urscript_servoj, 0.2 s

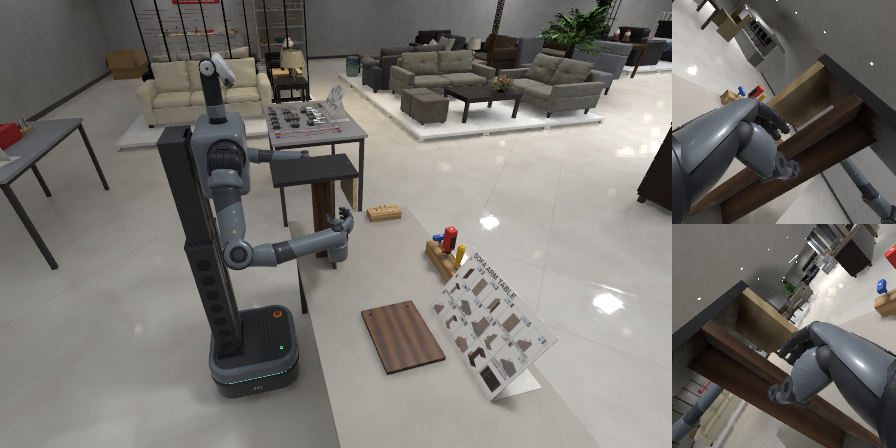R joints -6 40 -8 103 129 -59 -1, 446 -135 1049, -31 95 0, 95 31 1, 45, tips 17 16 124, 26 78 125, 6 78 125, -15 78 121. L joints -7 45 -9 104 135 -57 -3, 436 147 1050, -30 -95 1, -95 30 0, 46, tips 17 -16 124, 26 -78 125, 6 -78 125, -15 -78 121. Torso joints 801. Base. Camera 196 -1303 1799, 18 81 -56, 98 -22 -1
servoj([-0.0988, 0.7003, -0.1330, 1.7988, 2.2493, -1.0246, -0.0153]) # right
rq_move(135) # right
set_thumb([0.017, 0.016, 0.124]) # right
set_index([0.026, 0.078, 0.125]) # right
set_middle([0.006, 0.078, 0.125]) # right
set_ring([-0.015, 0.078, 0.121]) # right
servoj([-0.1295, 0.7849, -0.1519, 1.8127, 2.3549, -0.9918, -0.0594]) # left
rq_move(134) # left
set_thumb([0.017, -0.016, 0.124]) # left
set_index([0.026, -0.078, 0.125]) # left
set_middle([0.006, -0.078, 0.125]) # left
set_ring([-0.015, -0.078, 0.121]) # left
set_torso([0.801])
set_base([0.000, 0.000, 0.0000])

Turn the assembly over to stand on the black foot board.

servoj([-0.0750, 0.6850, -0.1570, 1.7914, 2.2302, -1.0055, -0.0076]) # right
rq_move(134) # right
set_ring([-0.016, 0.078, 0.121]) # right
servoj([-0.0997, 0.7731, -0.1695, 1.7966, 2.3419, -0.9820, -0.0501]) # left
set_index([0.026, -0.078, 0.124]) # left
set_base([0.000, 0.000, 0.0001])
